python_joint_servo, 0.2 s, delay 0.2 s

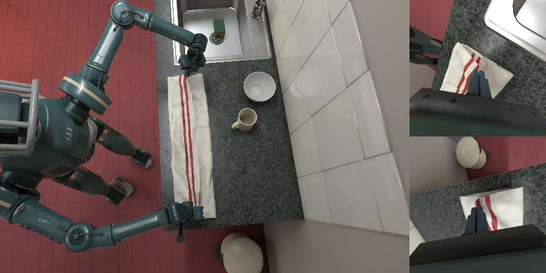R joints 93 -4 -99 45 -89 69 105, 627 53 76, 27 13 -95, -77 -57 -30, 2. L joints 27 108 -49 88 -61 86 -57, 254 571 70, -19 -27 -95, 59 74 -33, 2. Torso joints 419. Camera 642 110 1153, -14 22 -97, 86 52 -1
right.servo_j([1.622, -0.077, -1.735, 0.785, -1.549, 1.210, 1.827])
right.gripper.move(0.002)
left.servo_j([0.477, 1.881, -0.860, 1.539, -1.061, 1.496, -0.991])
left.gripper.move(0.002)
torso.move(0.419)

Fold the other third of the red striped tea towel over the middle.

right.servo_j([1.528, -0.180, -1.753, 0.582, -1.576, 1.120, 1.787])
right.gripper.move(0.000)
left.servo_j([0.426, 1.735, -0.811, 1.394, -1.128, 1.524, -0.953])
left.gripper.move(0.000)
